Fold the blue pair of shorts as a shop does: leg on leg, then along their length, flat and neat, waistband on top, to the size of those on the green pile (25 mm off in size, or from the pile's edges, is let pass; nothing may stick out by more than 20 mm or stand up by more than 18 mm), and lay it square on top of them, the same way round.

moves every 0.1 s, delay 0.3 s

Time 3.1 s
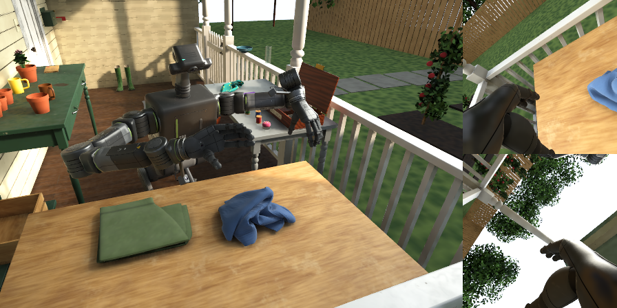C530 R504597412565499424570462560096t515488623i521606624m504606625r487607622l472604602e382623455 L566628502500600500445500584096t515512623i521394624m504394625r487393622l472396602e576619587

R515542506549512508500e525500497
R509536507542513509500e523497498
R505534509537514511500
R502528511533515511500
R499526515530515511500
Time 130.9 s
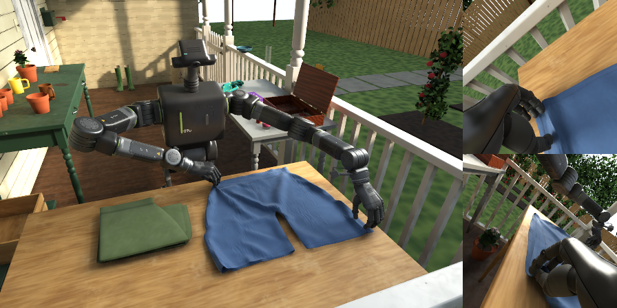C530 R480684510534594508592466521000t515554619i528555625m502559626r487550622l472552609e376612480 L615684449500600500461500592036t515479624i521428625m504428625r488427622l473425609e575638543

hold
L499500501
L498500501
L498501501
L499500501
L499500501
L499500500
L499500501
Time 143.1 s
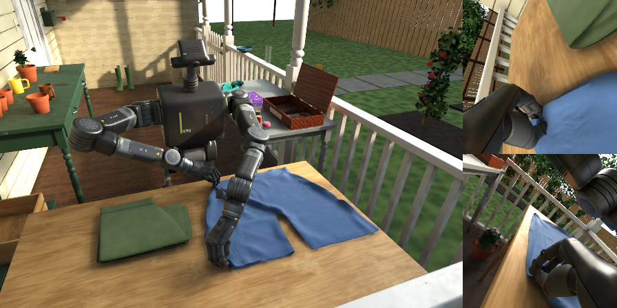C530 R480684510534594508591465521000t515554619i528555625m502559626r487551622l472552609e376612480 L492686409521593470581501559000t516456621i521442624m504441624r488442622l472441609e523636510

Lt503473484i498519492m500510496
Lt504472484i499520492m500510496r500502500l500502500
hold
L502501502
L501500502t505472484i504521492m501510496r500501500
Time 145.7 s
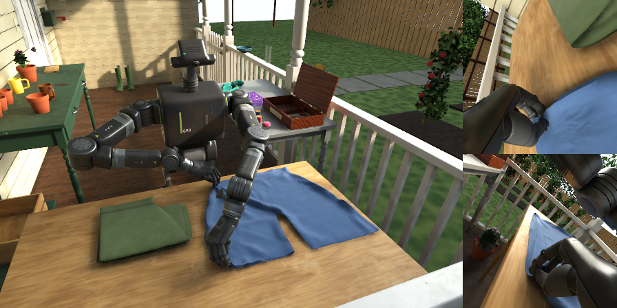C530 R480684510534594508592465521000t515554619i528555625m502559626r487550622l472552609e367634484 L493685409521593470581501559000t520455622i525443625m505444625r488449622l472446609e524636511

R505480504500499501500 L506469505499500499500t499479490i494516494m500507497r500501500
R506481504500499501500 L508469505499500499500t498486494i494512496m501504498e512483502
R507481503 L509469505498500499500t498489495i496512496e514482503
R507482504 L511470505l500501500
R508482505500500501500 L512471506499500499500t499488495
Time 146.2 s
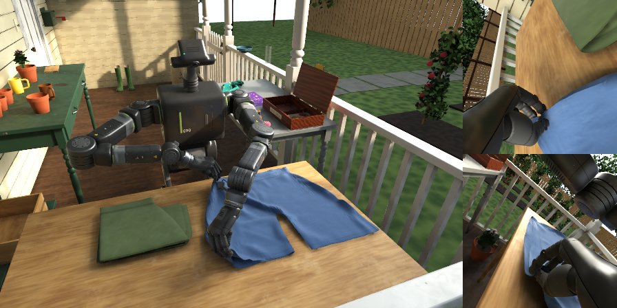C530 R481676510532594508592467521000t515554619i528555625m502559626r487551622l472552609e369629482 L495674410523592468581500559000t519454622i523442626m503446624r488449622l473447609e530629511

R510483506 L514473507499500499500
R511483505499499501500 L517473507499500499500
R512484506 L519474508499500499500
R513484506 L520475508498500499500
R514486507500500501500 L521477509
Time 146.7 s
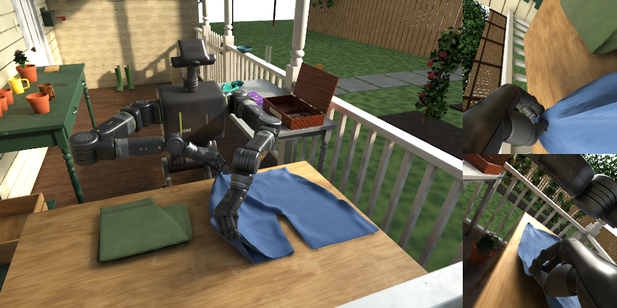C530 R485668512531595508592468522000t515554619i528555625m502559626r487550622l472552609e375624480 L501660412525591466581500559000t518455622i522442626m504446625r488450622l473448609e538622514

R514486506 L522477509499500499500
R514487507 L522479509499500499500
R515487507 L523480509
R516488507499499501500 L524481510499500499500
R516489507 L525482510499500499500e515491511
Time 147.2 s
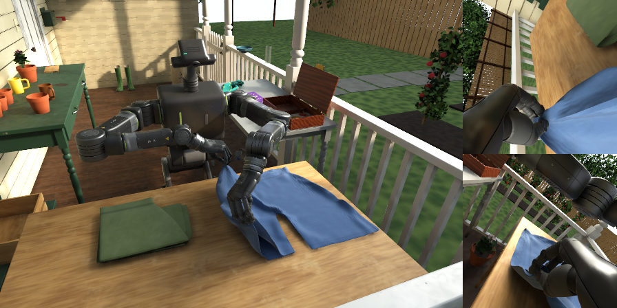C530 R492660514530595507592469522000t515554619i528555625m502559626r487550622l472552609e383620477 L512648416526589464581500559000t518455622i522442626m504446625r488450622l473448609e546618517

R516489508 L526483511499500499500
R516490507e519490499 L527484511499500499500
R517492507 L526486511499500499500
R517493508500500501500 L527487510498500499500
R517493508 L527490510
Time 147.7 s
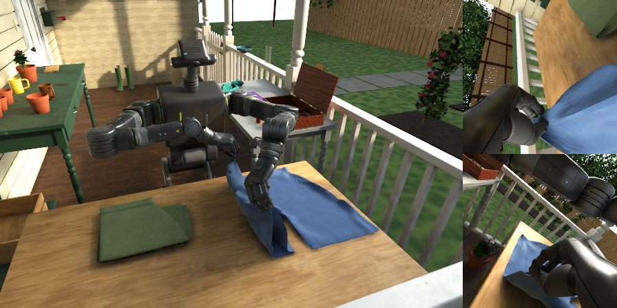C530 R500655517529595507593470523000t515554619i528555625m502559626r487550622l472552609e394615475 L525639420528588462581500559000t518455622i522442626m504446625r488450622l473448609e554614523

R517493508 L528490511499500499500
R517494508 L527490511
R517495508499500500500 L527491511499500499500
R518495507 L529492511499500499500
R518496508499499501500 L528494511499500499500
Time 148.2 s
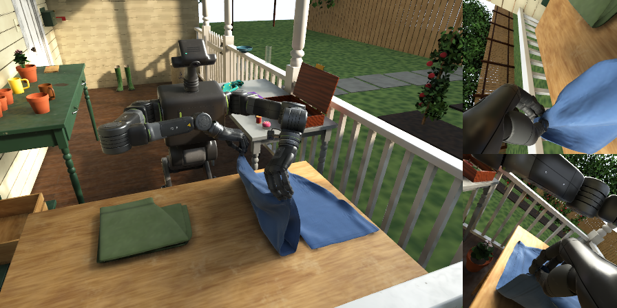C530 R510652520528596507593471523000t515554619i528555625m502559626r487550622l472552609e405613475 L540634424529587460581500559000t518455622i522442626m504446625r488450622l473448609e562613528

R517497508 L528496510499500499500
R517498508 L528498511499500499500e511499512
R517499507500500500500e519497504 L528499511499500499500
R517500508 L528499511499500499500
R517500508 L528501511499500499500
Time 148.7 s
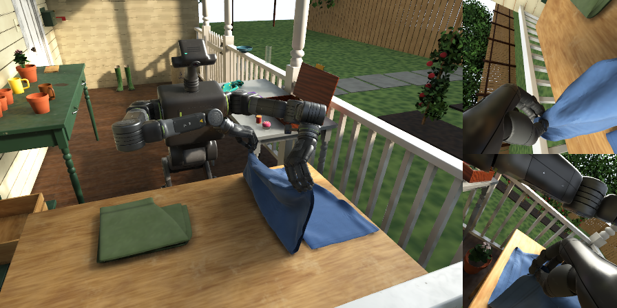C530 R520650524526596506593473524000t515554619i528555625m502559626r487550622l472552609e417611476 L555631429530586458581500558000t518455622i522442626m504445625r488450622l473448609e568614534

R517501508500500500500 L529503511499500499500
R517501507 L528503511499500499500
R517502508500499501500 L527503511499500499500
R516503508 L526504510499499499500m500504498
R516503508 L527505510498499498500
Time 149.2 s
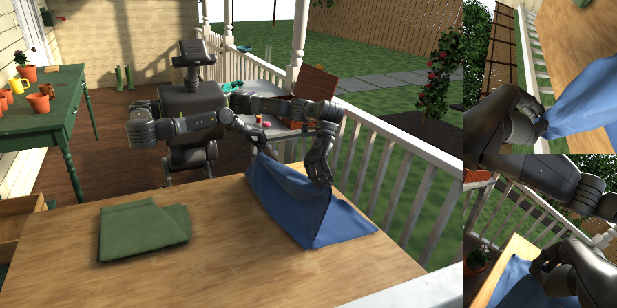C530 R529651527526596507593473524000t515554619i528555625m502559626r487551622l472552609e427610479 L571632434531585457581500558000t518455622i522442626m504445625r488450622l473448609e573615540

R516504507499500500500 L527506510
R516505507 L527508511
R516507507e519502509 L526511510499500499500
R516508507500500500500e518502509 L525513510
R515508507500500501500 L524515510498500499500
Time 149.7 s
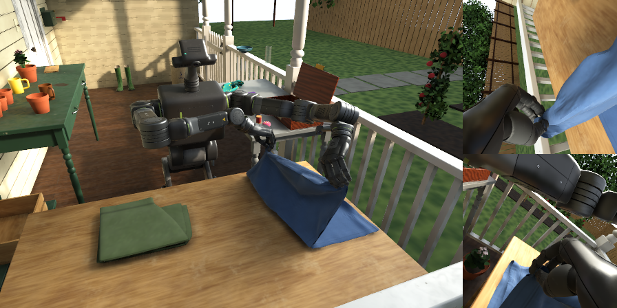C530 R539653530524597506593475525000t515554619i528555625m502559626r487551622l472552609e437612482 L586636439533583455581500559000t518455622i522442626m504445625r488450622l473448609e577618544

R514509507 L523515509
R513510506 L522516509499500498500
R512511506500499500500 L521517508499500498500
R512512506 L521519508
R512512506 L520521508498500499500
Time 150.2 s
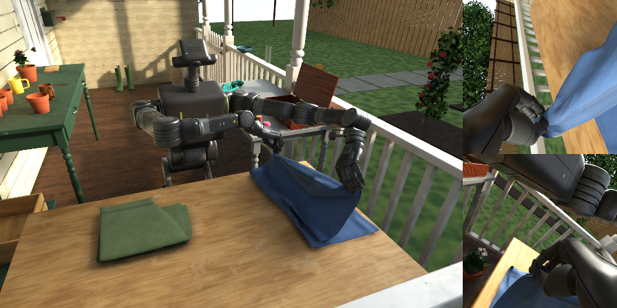C530 R547658533523597506594476525000t515554619i528555625m502559626r487551622l472552609e445614486 L600644443534582453581500559000t518455622i522442626m504445625r488450622l473448609e579623547

R511514506499500501500e514518508 L518523508e502508504
R510515505e513522508 L516524507498500498500
R508515505 L513524506
R506515504 L511525505499500499500
R505516503500499500500e507521506 L509526504499500499500
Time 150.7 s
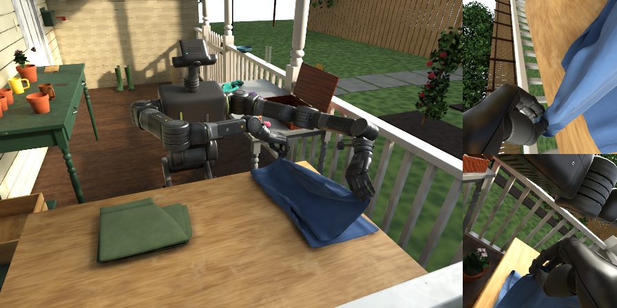C530 R554666536522597506594478526000t515554619i528555625m502559626r487551622l472552609e452621490 L611655446535580451581500559000t518455622i522442626m504445625r488450622l473448609e581627549

R504516503500499501500e507525507 L507527503498500498500
R503516503 L505528503
R502516502 L505527504499500499500
R501515502499500500500e504517505 L503523503499500499500
R500511501e503519505 L501518502
